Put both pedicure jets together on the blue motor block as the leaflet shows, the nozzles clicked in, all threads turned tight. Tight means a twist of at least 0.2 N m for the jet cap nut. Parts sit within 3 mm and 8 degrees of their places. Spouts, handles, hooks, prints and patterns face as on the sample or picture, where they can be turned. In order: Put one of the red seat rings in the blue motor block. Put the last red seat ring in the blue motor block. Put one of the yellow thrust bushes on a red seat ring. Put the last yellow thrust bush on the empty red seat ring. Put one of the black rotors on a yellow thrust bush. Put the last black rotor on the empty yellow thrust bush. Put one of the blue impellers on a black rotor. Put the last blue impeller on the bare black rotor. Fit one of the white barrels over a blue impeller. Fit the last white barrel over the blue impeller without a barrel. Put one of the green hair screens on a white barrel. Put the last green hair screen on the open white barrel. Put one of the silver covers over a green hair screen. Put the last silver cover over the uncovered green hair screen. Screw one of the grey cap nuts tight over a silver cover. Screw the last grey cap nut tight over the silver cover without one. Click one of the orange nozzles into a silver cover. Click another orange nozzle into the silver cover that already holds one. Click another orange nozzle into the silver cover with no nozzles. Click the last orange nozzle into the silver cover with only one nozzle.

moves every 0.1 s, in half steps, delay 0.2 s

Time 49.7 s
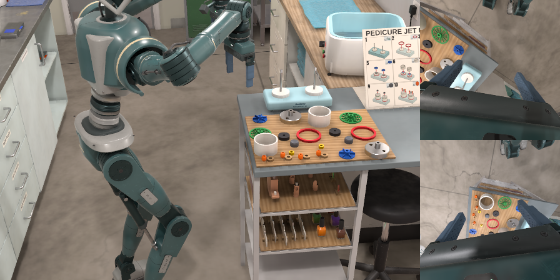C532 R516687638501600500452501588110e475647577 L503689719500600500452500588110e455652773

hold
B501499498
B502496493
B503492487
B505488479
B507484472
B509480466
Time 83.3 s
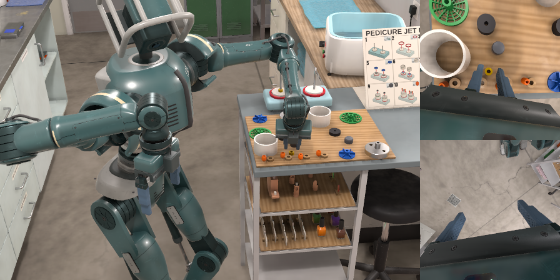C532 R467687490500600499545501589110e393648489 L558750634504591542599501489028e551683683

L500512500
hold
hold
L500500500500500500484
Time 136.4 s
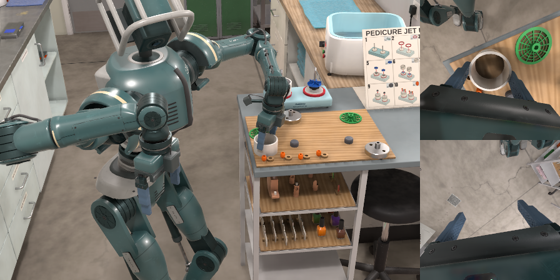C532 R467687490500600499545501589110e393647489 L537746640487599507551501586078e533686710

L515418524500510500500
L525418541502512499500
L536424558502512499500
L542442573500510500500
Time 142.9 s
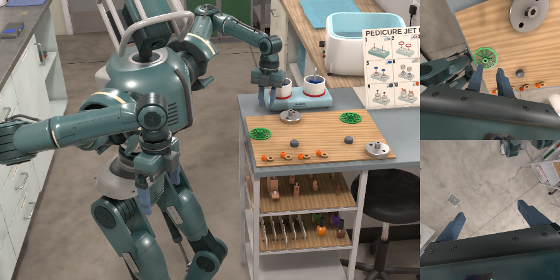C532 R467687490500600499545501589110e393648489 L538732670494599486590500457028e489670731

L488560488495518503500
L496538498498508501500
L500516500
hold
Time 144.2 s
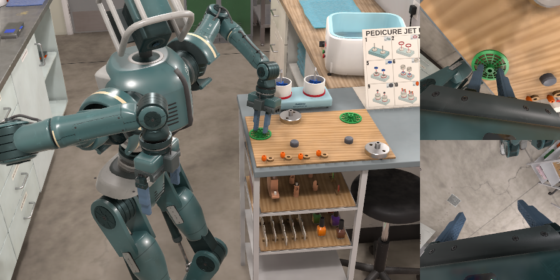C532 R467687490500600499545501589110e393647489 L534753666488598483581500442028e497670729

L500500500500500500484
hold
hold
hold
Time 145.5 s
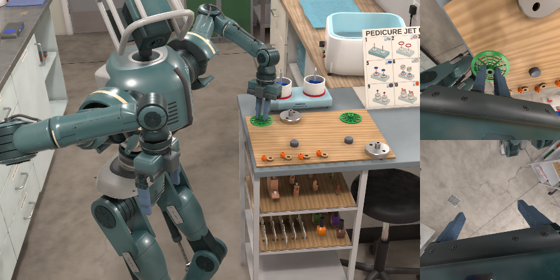C532 R467687490500600499545501589110e393647488 L536736671491598482588499453017e487670731

L532440579501472502500
L535450587500472500500e471502499
L534458589500472500500e478504499
L535464591500472500500e490502499
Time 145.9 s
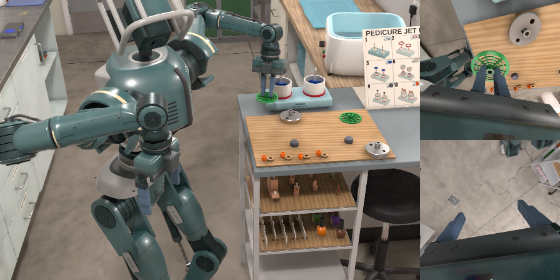C532 R467687490500600499545501589110e393647489 L542723687494598480596500472017e478669731

L536466593502472499500
L536468593502472499500
L536470593503474501500
L537480590501474502500
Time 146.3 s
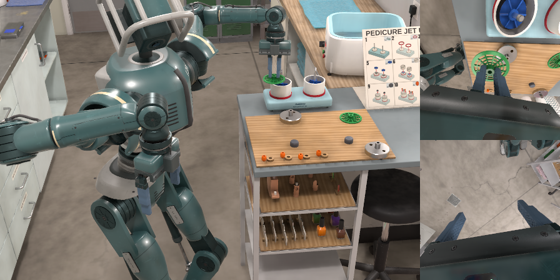C532 R467687490500600499545501589110e393648489 L550715706499598479600499492017e477669731

L533494581500476500500
L520510556502484499500
L511520529
L504516510
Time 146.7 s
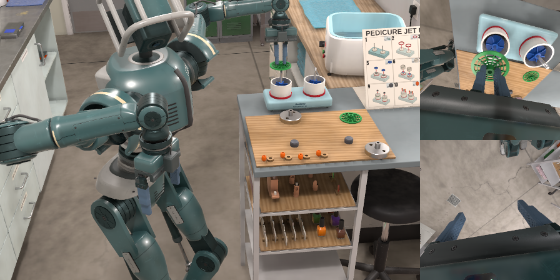C532 R467687490500600499545501589110e393648489 L556712722502598478600500508017e481668731

hold
L500502500
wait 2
L500504500
L500508500
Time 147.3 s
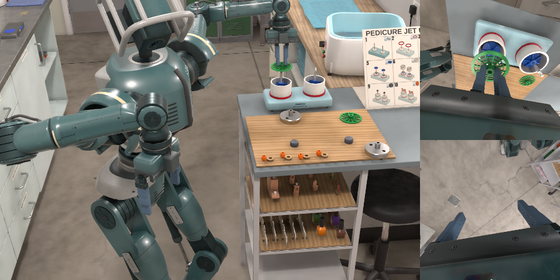C532 R467687490500600499545501589110e393648489 L557715724502598479600500509017e481668731

L500514500
L500520500
L500530500
L500540500
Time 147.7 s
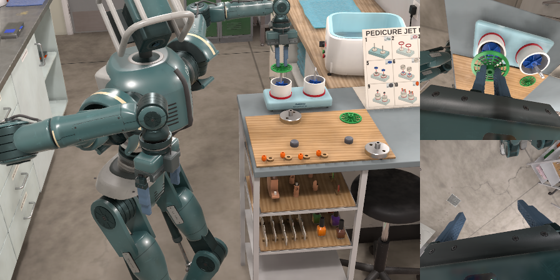C532 R467687490500600499545501589110e393648489 L557717724502598479600500509017e481668731

L500548500
L500550500e498512501
L500536500
L500520500
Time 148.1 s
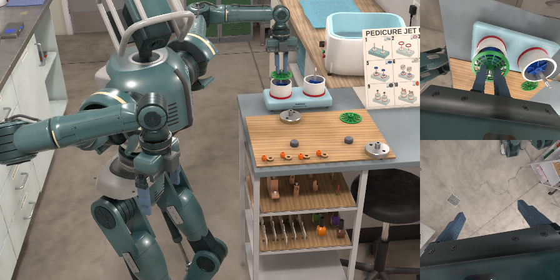C532 R467687490500600499545501589110e393648489 L557726724502598479600500509017e481670731

hold
hold
hold
L500500500500500500510
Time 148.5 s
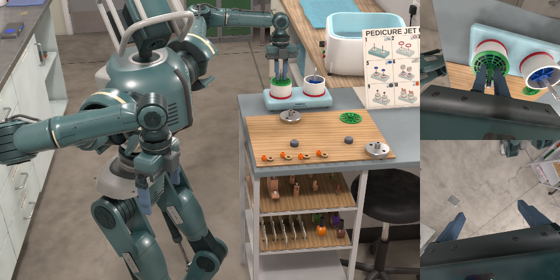C532 R467687490500600499545501589110e393648489 L557730724502598479600500509017e481670731

L500500500500500500508
hold
hold
L500486500
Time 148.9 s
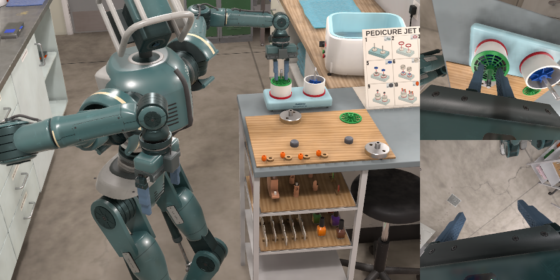C532 R467687490500600499545501589110e393648489 L557730724502598479600500509025e481670731

L500462500
L507436496
L520418490503500501500
L544424475506500501503
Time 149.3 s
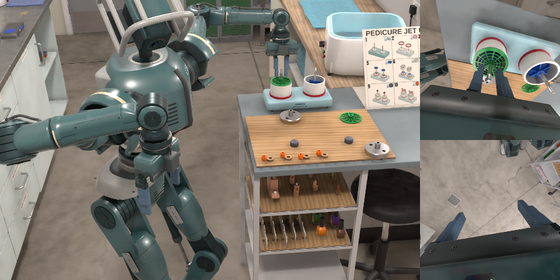C532 R467687490500600499545501589110e393648489 L557723724502598479600500509025e481669731

L570450461508500502500
L588480453507500500500
L594504451507500500500
L593516450507500500500
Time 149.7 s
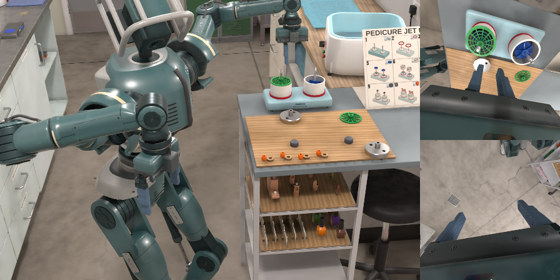C532 R467687490500600499545501589110e393648489 L570711716501599484600500509028e496670729

L595522448507500500500
L593524450507500500500
L593526450507500500500
L592532451507500500500
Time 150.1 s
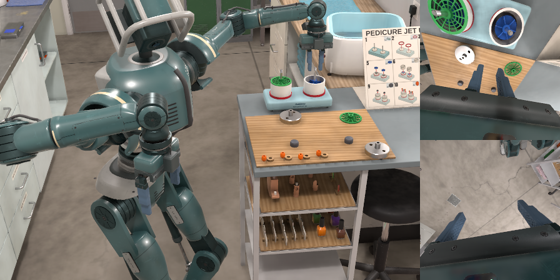C532 R467687490500600499545501589110e393648489 L590715705501599489600500509028e517675722

L588538453509500499500e582522435
L581552457509500499500e574514433
L572566465508500498500e562520436
L556584473508500498500e548530445
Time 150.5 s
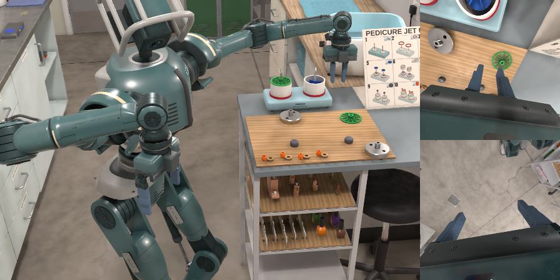C532 R467687490500600499545501589110e393647489 L609724695500600494600501509028e536680707

L540596480507500500500e530530453
L524588490506500499500
L512566497
L503542501502500499500
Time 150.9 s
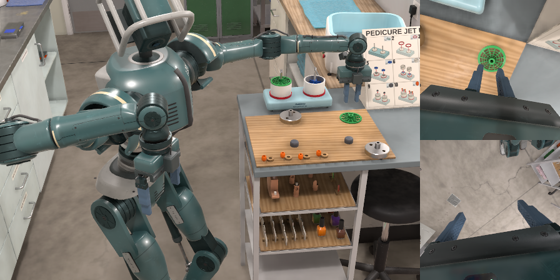C532 R467687490500600499545501589110e393647489 L618742690499600499600501509028e543686697

hold
hold
hold
hold
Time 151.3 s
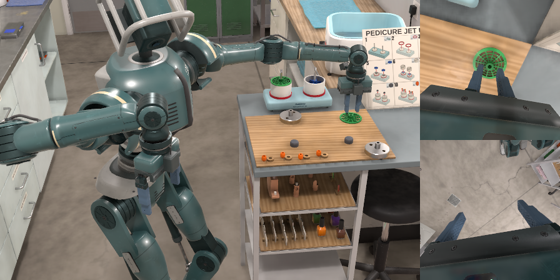C532 R467687490500600499545501589110e393647489 L618747690500600500600500509028e544688696

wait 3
L498514501
L498528501
L500530500
L500524500
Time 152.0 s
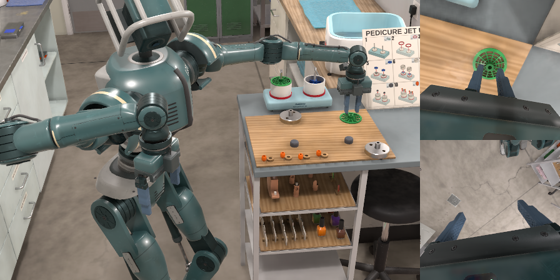C532 R467687490500600499545501589110e393647489 L618750690500600500600500509028e543689696

L500514500
hold
hold
L500500500500500500485
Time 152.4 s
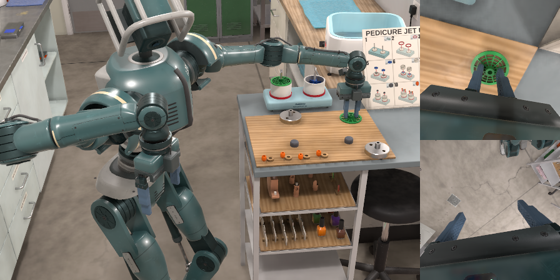C532 R467687490500600499545501589110e393647489 L618753690500600500600500509028e544691695

hold
hold
hold
hold
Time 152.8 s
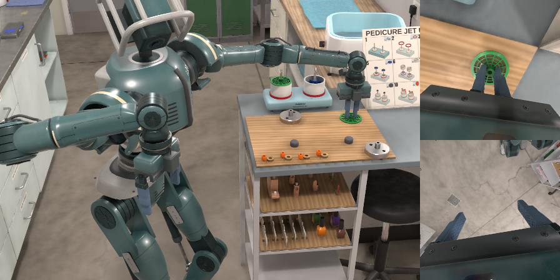C532 R467687490500600499545501589110e393647489 L618753690500600500600500509017e544691695

L500500500500500500495
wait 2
L500482500
L498460501
L494434506
L490416513
L481408526500498500500
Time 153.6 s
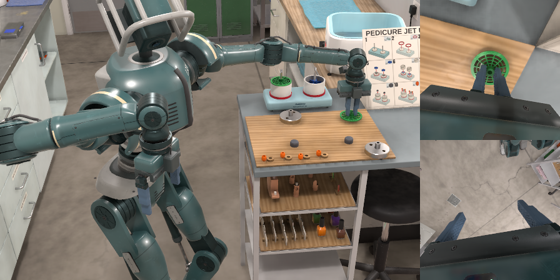C532 R467687490500600499545501589110e393647489 L618748690500600500600500509017e543688697

L471410537
L460418550
L453428557
L448440565501498502500
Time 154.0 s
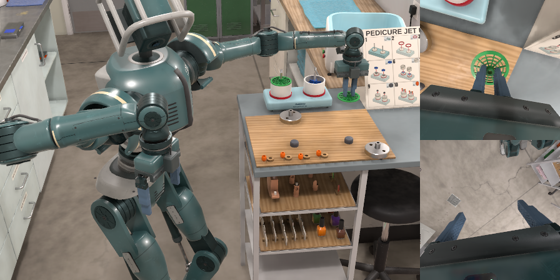C532 R467687490500600499545501589110e393647489 L614731695500600500600500510017e539683703

L444448570
L442456573
L440460574
L440476574500498500500
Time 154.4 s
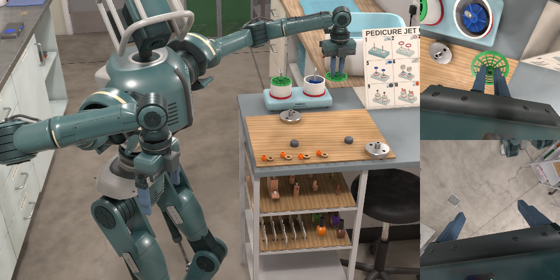C532 R467687490500600499545501589110e393647489 L602716711500600501599500511017e527678715

L447492566
L465512545
L484524519
L494520506
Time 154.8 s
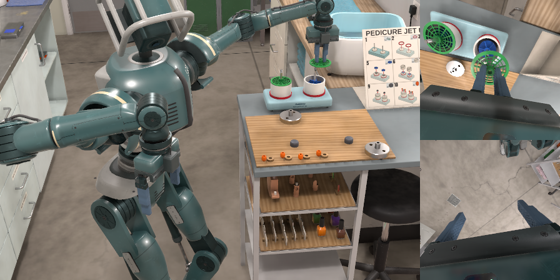C532 R467687490500600499545501589110e393647489 L591712724500600500599500511017e518675721

hold
hold
hold
L502504499
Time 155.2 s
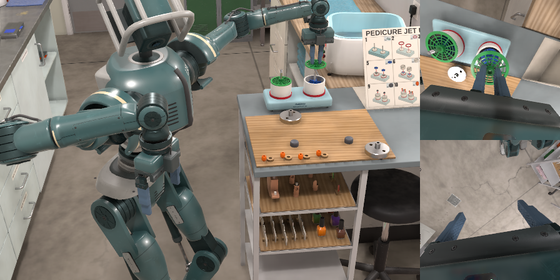C532 R467687490500600499545501589110e393647489 L589715727500600500599500511017e515674723

L502510499
L502516499
L500520500
L500530500
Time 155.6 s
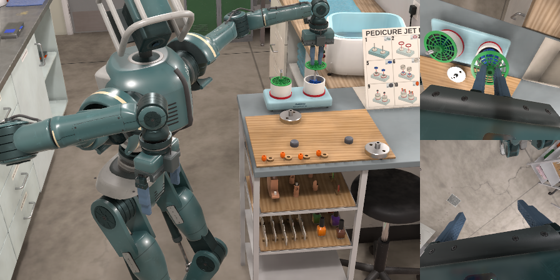C532 R467687490500600499545501589110e393647489 L589717727500600501599500511017e515674723

L498540501
L500548500
L499558498
L500566500
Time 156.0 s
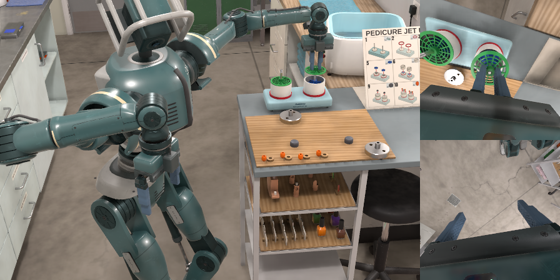C532 R467687490501600499545501589110e393647489 L589721727502600500599498512017e514674723

L500534500
hold
L500500500
hold
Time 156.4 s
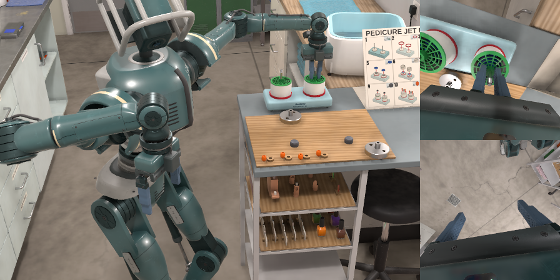C532 R467687490500600499545501589110e393647489 L589730727500600501599499511017e514674723

hold
L500500500500500500510
L500500500500500500508
hold
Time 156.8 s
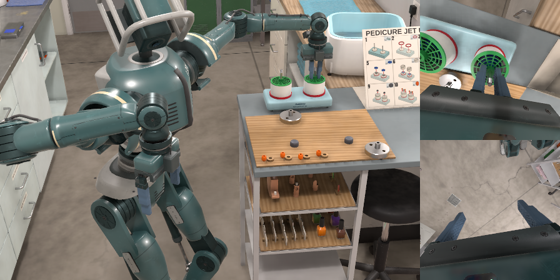C532 R467687490500600499545501589110e393647489 L589731727500600501599500511019e514674723

hold
L500496500
L500476500
L499454498
L495430491500494500500
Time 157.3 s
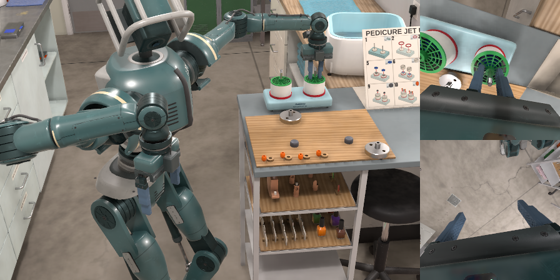C532 R467687490500600499545501589110e393647489 L589730727500600501599500511025e514674723

L486420481500486500503
L469438458500478500500e481498512
L453468435500474500500e464498518
L445498421498472501500
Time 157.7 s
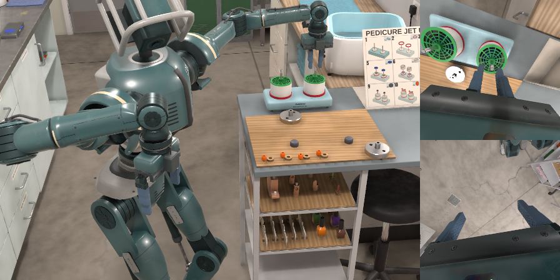C532 R467687490500600499545501589110e393648489 L587715724500600501598499518028e512673724

L441516419498470501500
L443534422498470501500
L447544425498470501500
L451558432497470502500
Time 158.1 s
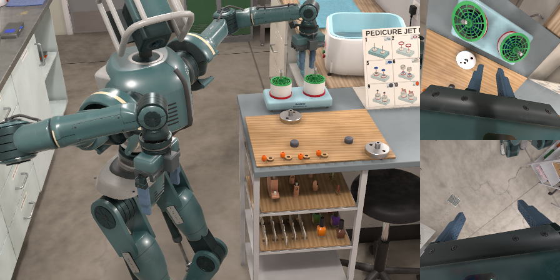C532 R467687490500600499545501589110e393647489 L575715708501600501592499538028e503672728

L456570440497470502500
L467580454498470501500
L478582471500474500500
L488570484498482501500
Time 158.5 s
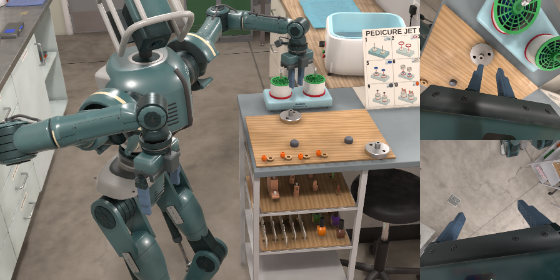C532 R467687490500600499545501589110e393647489 L565728694500600500582500557028e499670729

L496550493498492501500
L499526498
hold
hold
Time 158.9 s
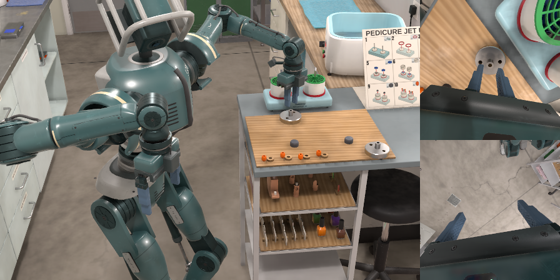C532 R467687490500600499545501589110e393648489 L563740692500600500575500566028e500670728

hold
L501518502
L501536502
L500540500
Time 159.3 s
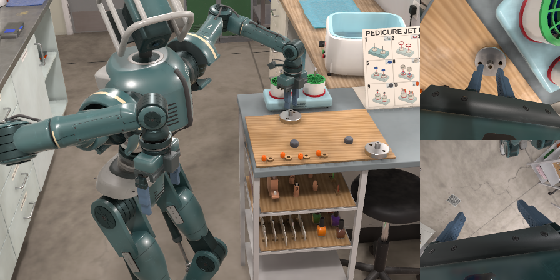C532 R467687490500600499545501589110e393648489 L563743692500600500575500566028e501670728

L500530500
L500516500e504510500
hold
hold
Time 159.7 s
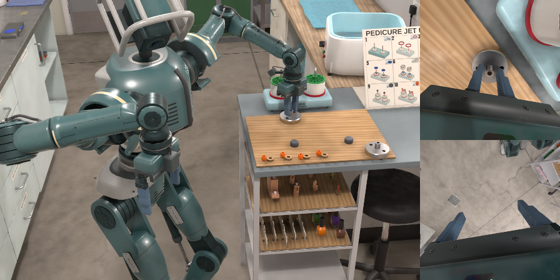C532 R467687490500600499545501589110e393647489 L563749692499600500575501566028e502671728

L498500501500498500484
hold
L500500500
hold
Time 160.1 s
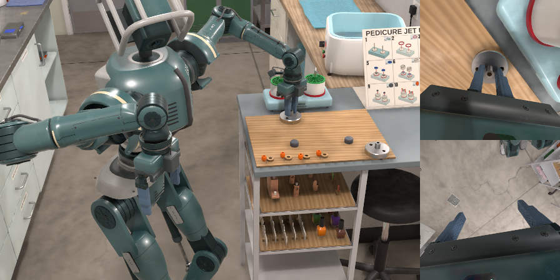C532 R467687490500600499545501589110e393647489 L563749692500600500575500567017e502672728

hold
L500500500500500500495
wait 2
L500480500500502500500
L500458500500506500500
L500436504500518500500
